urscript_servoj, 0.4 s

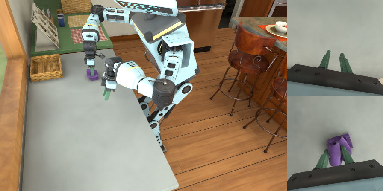R joints 118 33 -111 105 -93 69 -97, 471 -135 832, 0 3 -100, 17 98 3, 39. L joints 112 62 -86 127 76 -85 64, 453 266 940, 26 -1 -97, 3 100 0, 30. Torso joints 411. Base. Camera 596 1180 1741, -28 -70 -65, -94 33 5
servoj([2.0637, 0.5729, -1.9307, 1.8382, -1.6212, 1.2067, -1.6999]) # right
rq_move(165) # right
servoj([1.9625, 1.0878, -1.5006, 2.2231, 1.3218, -1.4830, 1.1135]) # left
rq_move(185) # left
set_torso([0.411])
set_base([0.000, 0.000, 0.0000])

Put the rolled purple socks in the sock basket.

servoj([2.1014, 0.4779, -1.9699, 1.7819, -1.5835, 1.2917, -1.6725]) # right
rq_move(179) # right
servoj([1.9637, 1.0888, -1.4995, 2.2233, 1.3232, -1.4833, 1.1126]) # left
set_base([0.000, 0.000, 0.0001])
